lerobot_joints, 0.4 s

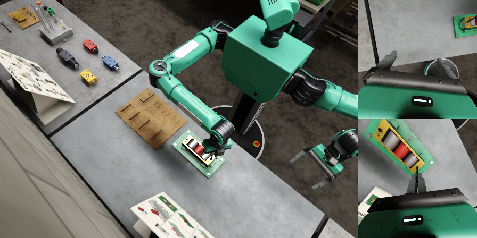R joints 93 3 -87 90 -87 93 -150, 515 117 123, 0 0 -100, -84 55 0, 4. L joints 99 113 -78 141 -83 75 11, 359 439 196, 49 -15 -86, -31 -95 -1, 110. Torso joints 599. Base. Camera 917 257 1084, -38 -33 -86, -69 72 2
{"right_j1.pos": 93.2, "right_j2.pos": 3.3, "right_j3.pos": -87.4, "right_j4.pos": 89.6, "right_j5.pos": -86.9, "right_j6.pos": 92.7, "right_j7.pos": -150.4, "right_grip.pos": 4, "left_j1.pos": 99.1, "left_j2.pos": 112.5, "left_j3.pos": -78.2, "left_j4.pos": 140.6, "left_j5.pos": -82.8, "left_j6.pos": 75.3, "left_j7.pos": 11.4, "left_grip.pos": 100, "t1.pos": 598.9, "forward.pos": 0.0, "left.pos": 0.0, "turn_left.pos": 0.0}

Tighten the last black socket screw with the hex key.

{"right_j1.pos": 93.1, "right_j2.pos": 3.2, "right_j3.pos": -87.8, "right_j4.pos": 89.4, "right_j5.pos": -86.9, "right_j6.pos": 92.3, "right_j7.pos": -133.3, "right_grip.pos": 0, "left_j1.pos": 99.1, "left_j2.pos": 112.5, "left_j3.pos": -78.2, "left_j4.pos": 140.5, "left_j5.pos": -82.8, "left_j6.pos": 75.3, "left_j7.pos": 11.4, "left_grip.pos": 100, "t1.pos": 598.6, "forward.pos": 0.0, "left.pos": 0.0, "turn_left.pos": 0.0}
